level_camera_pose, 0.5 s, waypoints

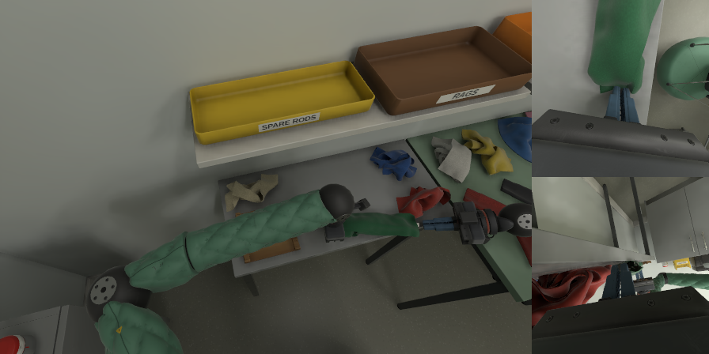R 469 729 272, -87 47 12, -13 1 -99, 4. L 174 732 259, 14 99 3, 4 3 -100, 4. Base. Camera 748, -2 85 52, 100 3 0
R617682318413547512487501401004 L544683315514599503504503400004 B500500500

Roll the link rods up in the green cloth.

R615682318413547512487501401007 L544683315514599503504503400007
